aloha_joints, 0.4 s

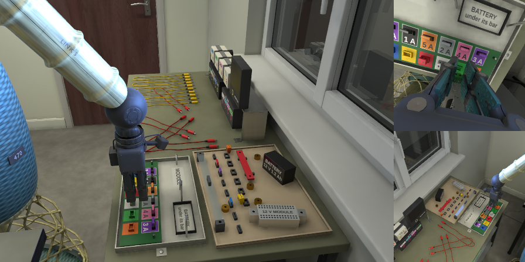R joints 156 3 25 126 -21 -34 21, 554 -47 90, 0 1 -100, 31 -95 0, 17. Torso joints 488. Base. Camera 804 -604 620, -15 84 -51, 98 18 0
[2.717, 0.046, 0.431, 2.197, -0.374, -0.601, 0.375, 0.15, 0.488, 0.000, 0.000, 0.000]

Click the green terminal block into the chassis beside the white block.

[2.679, 0.018, 0.409, 2.214, -0.384, -0.538, 0.382, 0.00, 0.488, 0.000, 0.000, 0.000]
